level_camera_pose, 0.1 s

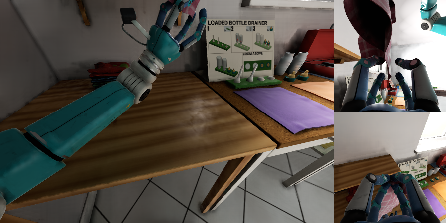R 42 -333 344, 15 38 91, 67 64 -37, 5, tips 0 -10 121, 10 0 121, 0 9 121, -6 0 120. L 52 -32 327, 64 -72 28, -19 -49 -85, 37, tips 0 24 124, 27 0 123, 0 -27 123, -26 0 123. Base. Head -11 37. Camera 996, 0 60 80, 100 0 0
R510417336515538591567564463005t500500500i500500500m500500500r500500500 L513492332564428528481451415037t500500500i500500500m500500500r500500500 B500500500 E500500

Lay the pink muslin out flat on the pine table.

R510417336515538591567564463000t500510495i484500491m500486492r512500493 L513492332564428528481451415027t500494500i495500500m500505500r505500500
